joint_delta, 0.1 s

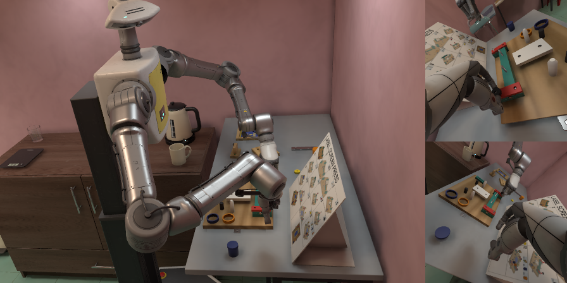R joints 12 63 -24 123 87 -67 -43, 466 -298 151, 0 0 -100, 13 99 0, 17, tips 16 27 122, 17 75 123, 7 47 80, -11 43 71. L joints 52 49 -87 113 56 -33 -1, 502 71 59, 1 1 -100, -14 99 1, 8, tips 17 -35 122, 18 -70 124, 7 -49 68, -11 -47 60. Torso joints 910. Base. Camera 400 -1259 922, -7 89 -45, 99 3 -11

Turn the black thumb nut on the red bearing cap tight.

R499501501502500500501500t501501500i500500500m500500500r500500500 L602487432463770527210492t501487496i503516493m500500500r500501500 B500500500
